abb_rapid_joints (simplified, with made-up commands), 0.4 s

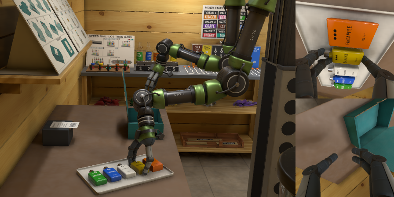R joints 24 -10 115 -10 -91 -91, 441 -326 947, 40 38 -84, 22 85 48, 35, tips 0 -27 146, 12 25 147, -12 25 147. L joints 2 8 75 -40 -92 -57, 515 318 822, 20 10 -97, -47 88 -1, 77, tips 0 48 146, 12 -55 146, -12 -37 147. Torso joints 746. Base. Camera 567 1576 1422, -6 -96 -27, -100 5 3
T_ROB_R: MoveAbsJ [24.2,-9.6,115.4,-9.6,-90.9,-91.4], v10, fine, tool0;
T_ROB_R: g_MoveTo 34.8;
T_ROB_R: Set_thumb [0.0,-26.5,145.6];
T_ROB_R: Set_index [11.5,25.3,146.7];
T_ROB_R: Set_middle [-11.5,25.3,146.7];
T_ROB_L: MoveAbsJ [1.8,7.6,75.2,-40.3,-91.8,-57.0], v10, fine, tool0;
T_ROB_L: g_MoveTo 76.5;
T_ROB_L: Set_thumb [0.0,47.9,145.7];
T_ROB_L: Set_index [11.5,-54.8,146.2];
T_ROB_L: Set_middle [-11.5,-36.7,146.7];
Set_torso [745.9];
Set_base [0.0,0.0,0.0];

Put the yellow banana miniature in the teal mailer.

T_ROB_R: MoveAbsJ [24.2,-9.7,115.4,-9.6,-90.9,-91.5], v10, fine, tool0;
T_ROB_R: Set_index [11.5,24.6,146.9];
T_ROB_R: Set_middle [-11.5,26.1,146.6];
T_ROB_L: MoveAbsJ [0.7,6.7,79.8,-40.9,-95.5,-58.8], v50, fine, tool0;
T_ROB_L: g_MoveTo 60.9;
T_ROB_L: Set_thumb [0.0,35.4,144.6];
T_ROB_L: Set_index [11.5,-41.3,147.0];
T_ROB_L: Set_middle [-11.5,-21.6,144.6];
